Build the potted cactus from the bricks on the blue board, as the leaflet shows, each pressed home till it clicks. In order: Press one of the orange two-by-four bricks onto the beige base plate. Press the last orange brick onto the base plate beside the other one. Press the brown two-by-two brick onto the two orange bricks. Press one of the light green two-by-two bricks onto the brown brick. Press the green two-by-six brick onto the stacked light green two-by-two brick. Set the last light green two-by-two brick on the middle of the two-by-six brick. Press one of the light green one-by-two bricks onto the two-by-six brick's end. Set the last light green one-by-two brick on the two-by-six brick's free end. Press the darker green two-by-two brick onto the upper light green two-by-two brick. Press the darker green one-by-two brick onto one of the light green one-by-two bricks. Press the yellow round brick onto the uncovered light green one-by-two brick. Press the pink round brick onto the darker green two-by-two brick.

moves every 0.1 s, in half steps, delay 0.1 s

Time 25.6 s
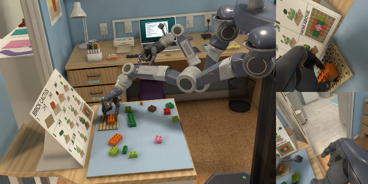C526 R498638610460567437422511562036t515512625i515582625m506544574r490540566l478539560e571669604 L454680550503586449600500505014t514474624i516435625m506455564r490458557l478459552e546631536

L502508496501500502500t506460482
L503512498
L503518498499500503500
R499500498 L502522496499502503500
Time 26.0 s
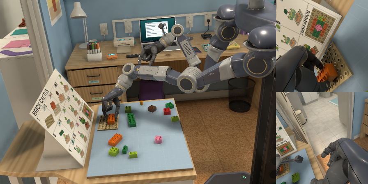C526 R498638610460567437422511562036t515512625i515582625m506544574r490540566l478539560e571669604 L454680551501586449600502505014t513474624i515434625m506455563r490457556l478458551e546632536

L504528495501502502500
L502532496501500502500
L503536498501500502500
L503538501
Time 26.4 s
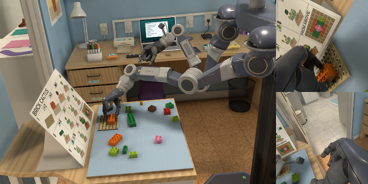C526 R499638610460567437422511562036t515512625i515582625m506544574r490540566l478539560e571669604 L454681551499586448600505505014t512474624i515435625m506455563r490457556l478458551e547633536

L503538501502502499500
L502536496
L503534489
L502532485
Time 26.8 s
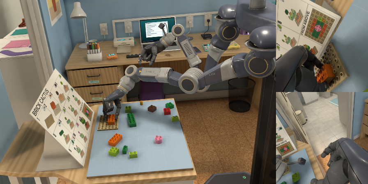C526 R499638610460567437422511562036t515512625i515582625m506544574r490540566l478539560e571669604 L454682551497586448600507505014t509474623i515435625m506455563r490457556l478458551e547633536

L502516487500502493500
L500502493501500490500
L501500495500500493500
hold
